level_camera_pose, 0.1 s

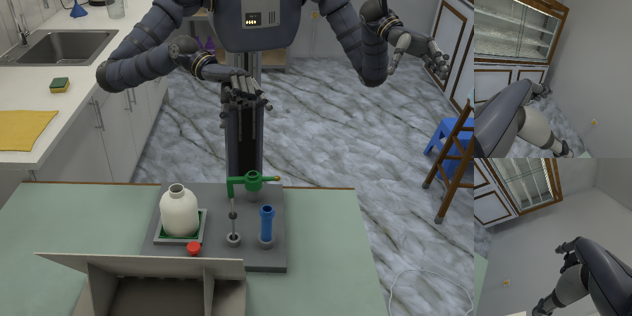R 10 463 790, 23 69 -69, 85 -49 -20, 72, tips 15 -12 123, 15 106 124, 6 43 75, -10 40 66, -22 39 60. L 420 419 911, -17 52 -84, -96 12 27, 96, tips 15 12 123, 21 -106 124, 4 -106 125, -13 -107 122, -28 -104 102. Base. Camera 899, -1 59 81, 100 2 0
R503616448523569431585451480072t500500500i500500500m500500500r500500500l500500500 L605605478483552416404512527096t500500500i500500500m500500500r500500500l500500500 B500500500

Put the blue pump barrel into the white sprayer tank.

R505626450516581444591466476071r499500501
